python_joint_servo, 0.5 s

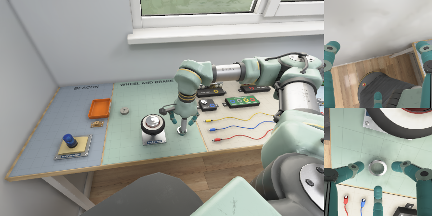R joints 91 69 -97 125 -125 102 -115, 382 -335 41, 0 0 -100, 76 -65 0, 58, tips 0 -37 146, 32 18 146, -32 19 146. L joints 153 0 20 133 -6 124 145, 45 383 411, 52 35 -78, 85 -18 49, 142, tips 0 82 147, 71 -41 147, -71 -41 147. Torso joints 246. Base. Head -33 44. Camera 92 -46 524, 61 -39 -69, -54 -84 0
right.servo_j([1.581, 1.200, -1.691, 2.178, -2.189, 1.783, -2.011])
right.gripper.move(0.058)
right.move_thumb(0.000, -0.037, 0.146)
right.move_index(0.032, 0.018, 0.146)
right.move_middle(-0.032, 0.019, 0.146)
left.servo_j([2.663, 0.002, 0.344, 2.318, -0.100, 2.172, 2.532])
left.gripper.move(0.142)
left.move_thumb(0.000, 0.082, 0.147)
left.move_index(0.071, -0.041, 0.147)
left.move_middle(-0.071, -0.041, 0.147)
torso.move(0.246)
base.move(0.000, 0.000, 0.000)
head.move(-0.575, 0.761)

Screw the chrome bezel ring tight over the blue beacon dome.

right.servo_j([1.520, 1.196, -1.704, 2.171, -2.220, 1.722, -1.979])
right.gripper.move(0.049)
right.move_thumb(0.000, -0.033, 0.146)
right.move_index(0.027, 0.016, 0.146)
right.move_middle(-0.027, 0.016, 0.146)
